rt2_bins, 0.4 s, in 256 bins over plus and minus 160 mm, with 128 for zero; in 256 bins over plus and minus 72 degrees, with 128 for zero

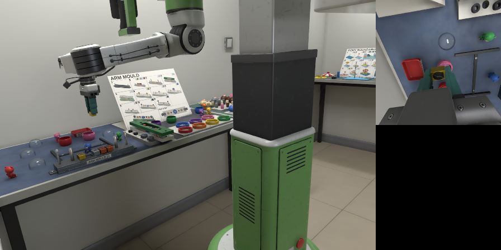R 676 318 927, 0 0 -100, -99 -16 0, 29. Base. Camera -580 579 1171, 82 -50 -27, -54 -84 -7

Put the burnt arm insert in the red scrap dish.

0 153 141 126 128 128 181 255 128 128 128
